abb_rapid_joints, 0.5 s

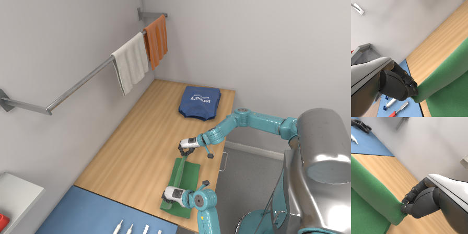R joints 82 31 -65 108 29 -80 59, 630 -96 899, 27 3 -96, 95 13 27, 0, tips 15 36 125, 22 50 125, 4 50 127. L joints 69 34 -49 115 23 -89 53, 615 154 900, 27 -1 -96, -96 2 -27, 0, tips 15 -36 125, 22 -50 126, 4 -50 126. Torso joints 180. Base. Camera 436 443 1730, 28 -66 -69, -94 -33 -6
T_ROB_R: MoveAbsJ [81.9,31.1,-65.2,108.0,29.2,-80.5,59.1], vmax, fine, tool0;
T_ROB_R: g_MoveTo 0.0;
T_ROB_R: Set_thumb [15.3,36.0,124.6];
T_ROB_R: Set_index [21.9,49.5,125.1];
T_ROB_R: Set_middle [4.3,49.9,126.8];
T_ROB_L: MoveAbsJ [68.8,33.5,-48.9,115.1,23.2,-89.0,52.8], vmax, fine, tool0;
T_ROB_L: g_MoveTo 0.0;
T_ROB_L: Set_thumb [15.3,-36.3,124.9];
T_ROB_L: Set_index [21.8,-50.0,125.6];
T_ROB_L: Set_middle [4.3,-50.1,126.2];
Set_torso [179.5];
Set_base [0.0,0.0,0.0];

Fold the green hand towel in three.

T_ROB_R: MoveAbsJ [74.7,34.9,-67.8,118.1,16.6,-79.8,65.9], vmax, fine, tool0;
T_ROB_R: Set_thumb [20.9,75.7,103.3];
T_ROB_R: Set_index [18.2,26.9,112.1];
T_ROB_R: Set_middle [5.4,34.3,117.4];
T_ROB_L: MoveAbsJ [60.3,37.7,-51.4,124.9,12.2,-86.1,58.4], vmax, fine, tool0;
T_ROB_L: Set_thumb [20.4,-76.5,104.0];
T_ROB_L: Set_index [17.3,-22.7,110.1];
T_ROB_L: Set_middle [4.9,-35.4,117.4];
Set_base [-0.1,0.0,0.0];
